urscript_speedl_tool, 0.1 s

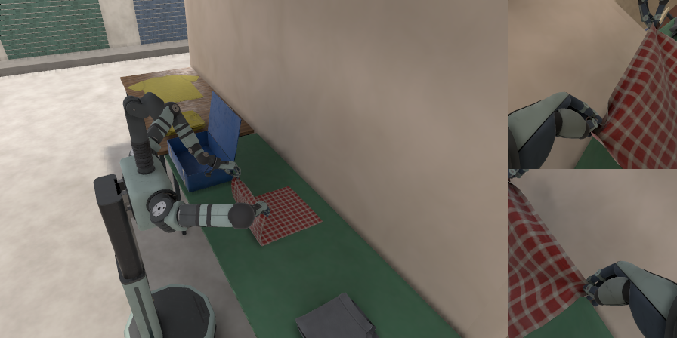R 64 1085 1120, 35 88 31, 65 -47 60, 0, tips 18 46 101, 21 51 107, 4 40 103, -10 39 102. L -75 1085 1394, 46 89 0, -89 46 -2, 0, tips 10 -45 101, 17 -45 105, 2 -48 106, -11 -41 102. Base. Camera 1330, 1 59 80, 100 -2 0

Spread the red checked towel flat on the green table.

speedl(in_tool([0.022, -0.102, 0.057, 0.07, 0.05, -0.05]), a=5) # right
rq_move(255) # right
set_thumb([0.000, 0.000, 0.000]) # right
set_index([0.000, 0.000, 0.000]) # right
set_middle([0.000, 0.000, 0.000]) # right
set_ring([0.000, 0.000, 0.000]) # right
speedl(in_tool([0.030, 0.094, 0.049, 0.00, 0.00, 0.00]), a=5) # left
rq_move(255) # left
set_thumb([0.000, 0.000, 0.000]) # left
set_index([0.000, 0.000, 0.000]) # left
set_middle([0.000, 0.000, 0.000]) # left
set_ring([0.000, 0.000, 0.000]) # left
set_base([0.000, 0.000, 0.00])
